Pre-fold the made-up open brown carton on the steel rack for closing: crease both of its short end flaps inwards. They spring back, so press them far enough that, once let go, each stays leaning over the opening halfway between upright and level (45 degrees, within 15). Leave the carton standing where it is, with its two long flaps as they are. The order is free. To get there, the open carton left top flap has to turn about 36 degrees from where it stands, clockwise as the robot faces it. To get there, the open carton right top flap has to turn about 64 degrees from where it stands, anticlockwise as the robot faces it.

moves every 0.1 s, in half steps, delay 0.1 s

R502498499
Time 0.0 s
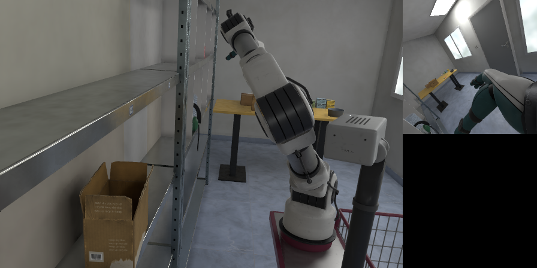C516 R537516555477550583596498527096t515488623i521606624m504606625r487607622e542537420

R495500510497496499500
R483502529496488499500
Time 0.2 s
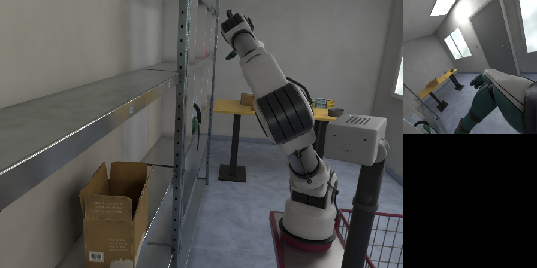C516 R536517556477551583596498528096t515488623i521606624m504606625r487607622e542536421

R470504553491480499500
R457508571488474496500
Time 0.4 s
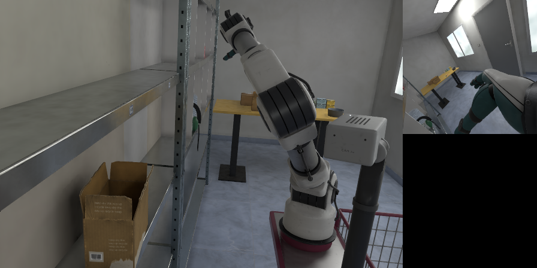C516 R532517561471554579594498535096t515488623i521606624m504606625r487607622e545531425

R453512576487468494500
R454514572488466496500
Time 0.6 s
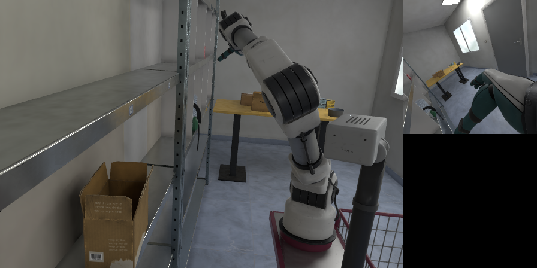C516 R528519568466557574590498543096t515488623i521606624m504606625r487607622e546527428

R457516562488466496500
R458518555490464495500
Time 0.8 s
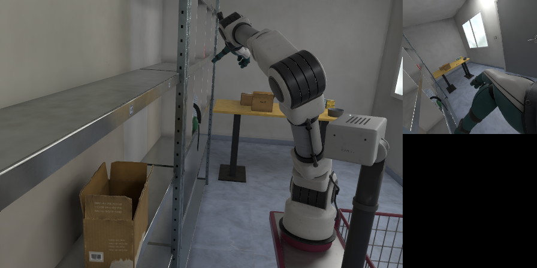C516 R521522577456563564582499557096t515488623i521606624m504606625r487607622e554517440

R464518543492464494500
R467522533492462494500
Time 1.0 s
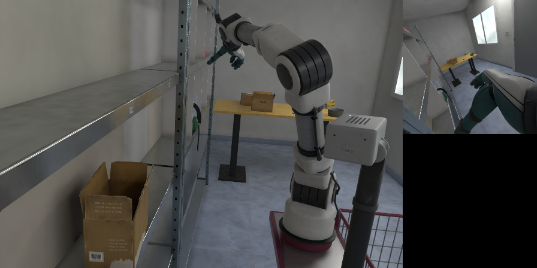C516 R516524581450566556574499567096t515488623i521606624m504606625r487607622e559512446

R469524522494462494500
R474526509495462493500
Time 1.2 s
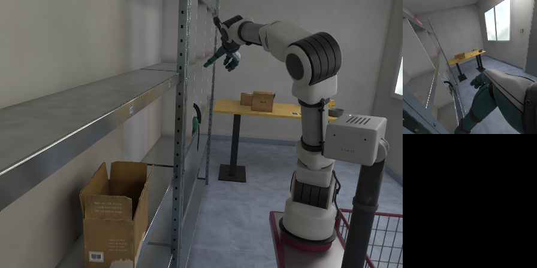C516 R513526583445568549566500575096t515488623i521606624m504606625r487607622e563510449

R476528498498462494500
R481530488498464494500
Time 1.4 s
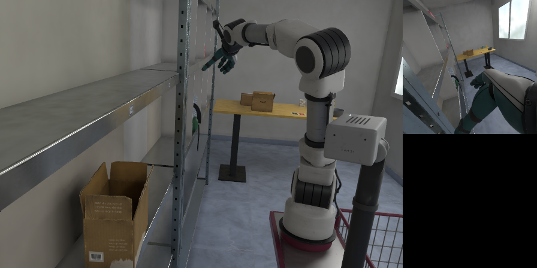C516 R510530584441570540555499583096t515488623i521606624m504606625r487607622e569506454

R481532477498464494500
R482532468501464496500
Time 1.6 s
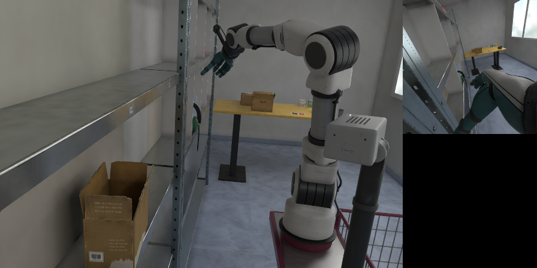C516 R506535581437573528540499592096t515488623i521606624m504606625r487607622e578504457

R484534457503464497500
R486534448503464497500
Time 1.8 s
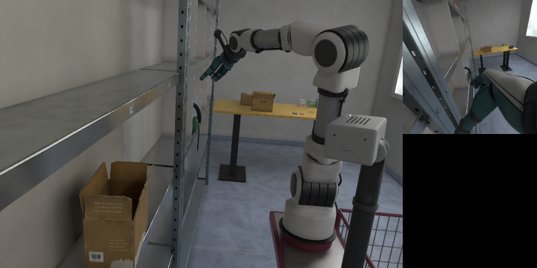C516 R504539577435573520527497596096t515488623i521606624m504606625r487607622e584503458

R484536438503464497500
R481540428504462499500
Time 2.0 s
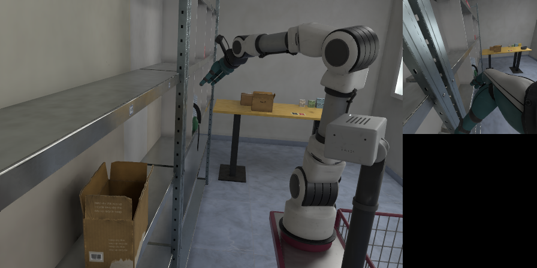C516 R502543570434574512513496599096t515488623i521606624m504606625r487607622e590503457

R477540419506462500500
R476542415509464501500
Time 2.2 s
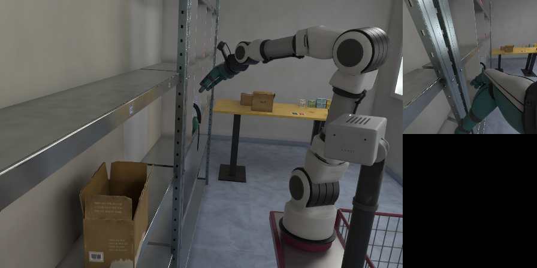C516 R499548561433574504499493600096t515488623i521606624m504606625r487607622e597504457

R474540409509466501500
R470540405509466501500
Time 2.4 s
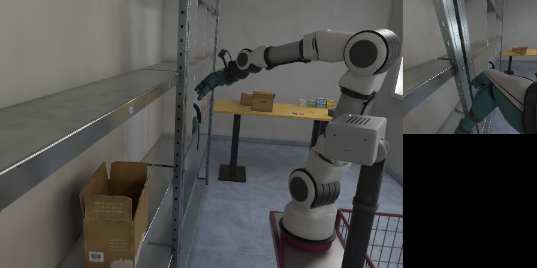C516 R496553551432574498486489598096t515488623i521606624m504606625r487607622e604504458

R467538408511468502500
R464538405512470504500
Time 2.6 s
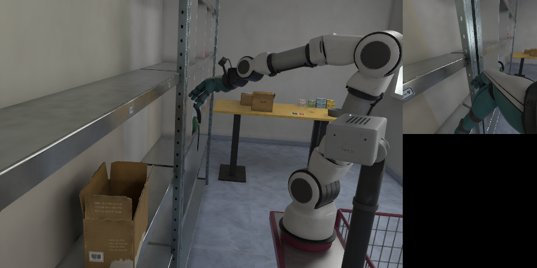C516 R494557543432574494477486596096t515488623i521606624m504606625r487607622e607505459

R460534406512472504500
R454532408512474504500
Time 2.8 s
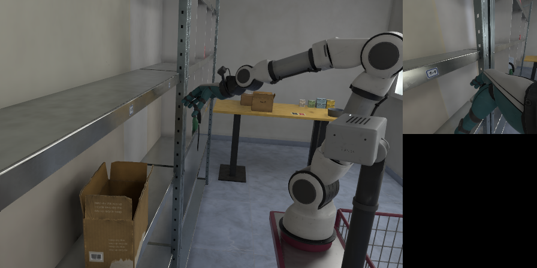C516 R488562530432573490464480591096t515488623i521606624m504606625r487607622e613505462

R450534409513474506500
R447532411515476505500
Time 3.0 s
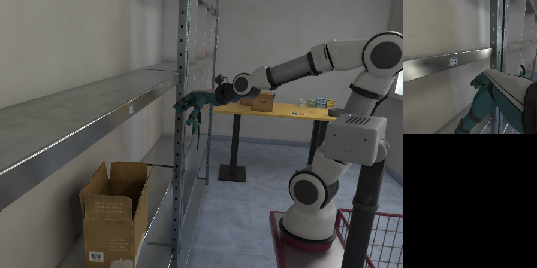C516 R482566520432572487456474586096t515488623i521606624m504606625r487607622e612504466

R442528415517478505500
R435528415517478507500
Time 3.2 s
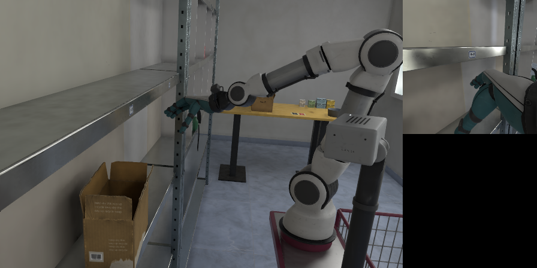C516 R476569511432572486450468580096t515488623i521606624m504606625r487607622e608503467

R436526423515480507500
R433524426515482507500
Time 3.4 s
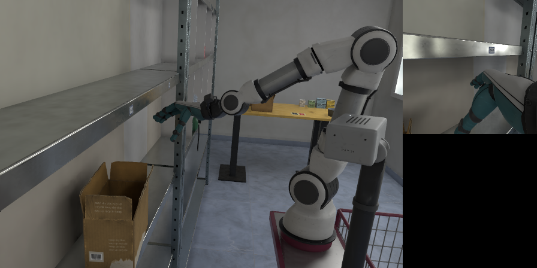C516 R471572504431571485446463576096t515488623i521606624m504606625r487607622e605502468

R442518438515486505500
R458512455510488503500
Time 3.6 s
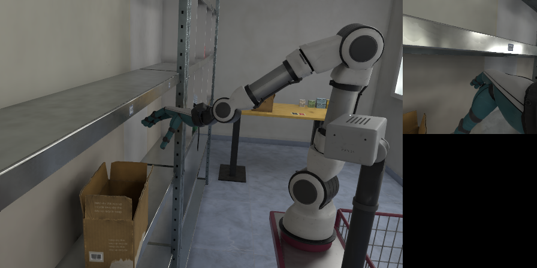C516 R463575497431571485442458570096t515488623i521606624m504606625r487607622e597501471

R478506474505492502500
R492500488
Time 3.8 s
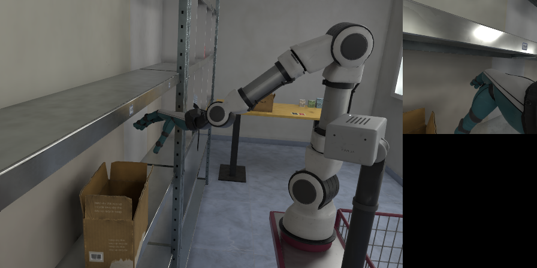C516 R459576493431571485440455566096t515488623i521606624m504606625r487607622e592500474

hold
hold
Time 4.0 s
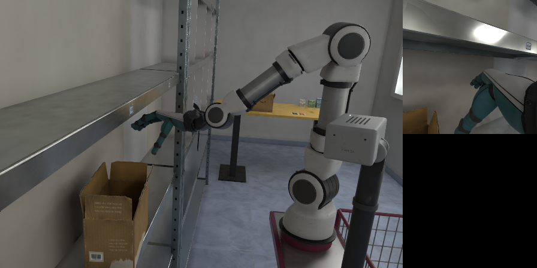C516 R459576492431570485440454566096t515488623i521606624m504606625r487607622e591500475

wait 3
R504496499
hold
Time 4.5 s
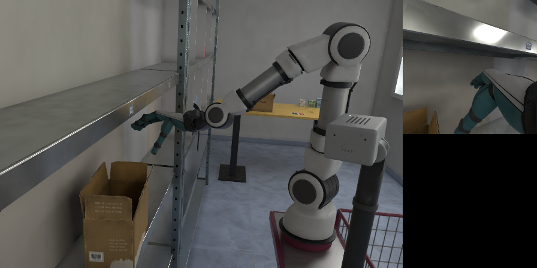C516 R459576492431570485440455566096t515488623i521606624m504606625r487607622e591500475

hold
R499496498
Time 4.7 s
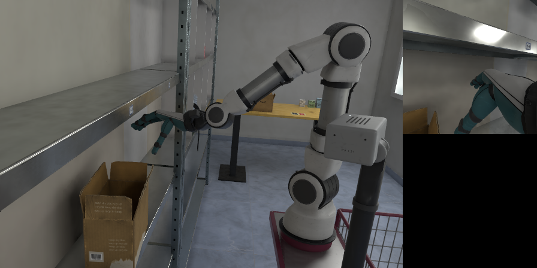C516 R459576492431570485440455566096t515488623i521606624m504606625r487607622e591500475

R483500500
R462508501
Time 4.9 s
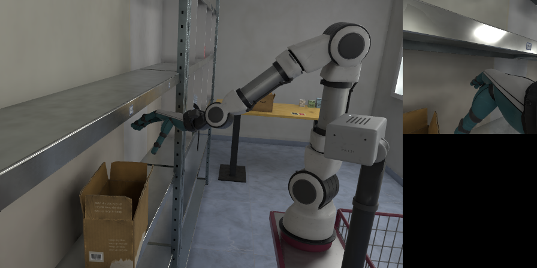C516 R457576492431570485440455566096t515488623i521606624m504606625r487607622e589500477

R449518501
R449526499503502501500
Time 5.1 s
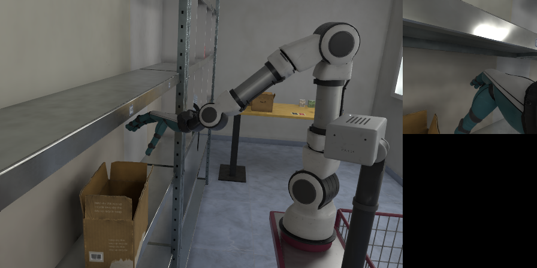C516 R452578492431570485440455566096t515488623i521606624m504606625r487607622e582500483

R459534493
R478534485500500500500
